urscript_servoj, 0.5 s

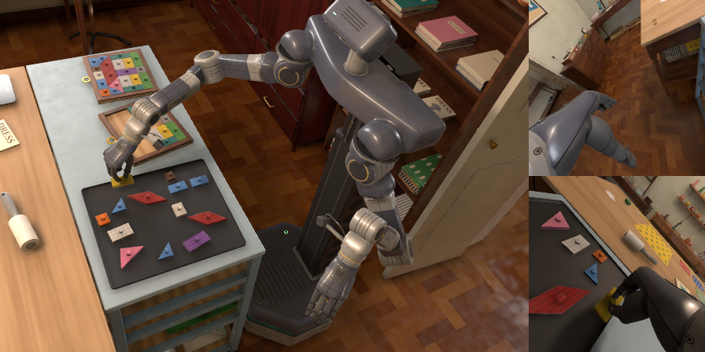R joints 45 68 -84 69 61 -50 10, 638 -236 57, 0 0 -100, 96 27 0, 2, tips 15 34 125, 16 59 126, 6 44 68, -10 40 60, -21 39 54. L joints 107 38 -61 132 39 -104 16, 310 420 170, 0 0 -100, -87 -50 0, 96, tips 15 12 123, 21 -106 124, 4 -106 125, -13 -107 122, -28 -104 102. Torso joints 617. Base. Camera 848 786 1296, -39 -52 -75, -88 46 14
servoj([0.7829, 1.1856, -1.4728, 1.2048, 1.0705, -0.8754, 0.1769]) # right
rq_move(250) # right
set_thumb([0.015, 0.034, 0.125]) # right
set_index([0.016, 0.059, 0.126]) # right
set_middle([0.006, 0.044, 0.068]) # right
set_ring([-0.010, 0.040, 0.060]) # right
set_little([-0.021, 0.039, 0.054]) # right
servoj([1.8610, 0.6616, -1.0603, 2.3098, 0.6884, -1.8164, 0.2858]) # left
rq_move(0) # left
set_thumb([0.015, 0.012, 0.123]) # left
set_index([0.021, -0.106, 0.124]) # left
set_middle([0.004, -0.106, 0.125]) # left
set_ring([-0.013, -0.107, 0.122]) # left
set_little([-0.028, -0.104, 0.102]) # left
set_torso([0.617])
set_base([0.000, 0.000, 0.0000])

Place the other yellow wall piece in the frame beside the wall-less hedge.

servoj([1.0102, 1.1908, -1.5059, 1.4468, 0.8610, -1.0187, 0.5567]) # right
rq_move(255) # right
set_thumb([0.016, 0.043, 0.122]) # right
set_index([0.017, 0.051, 0.123]) # right
set_middle([0.006, 0.045, 0.064]) # right
set_ring([-0.010, 0.041, 0.058]) # right
set_little([-0.021, 0.041, 0.052]) # right
servoj([1.8598, 0.6621, -1.0605, 2.3090, 0.6878, -1.8160, 0.2865]) # left
set_base([0.000, 0.000, -0.0001])
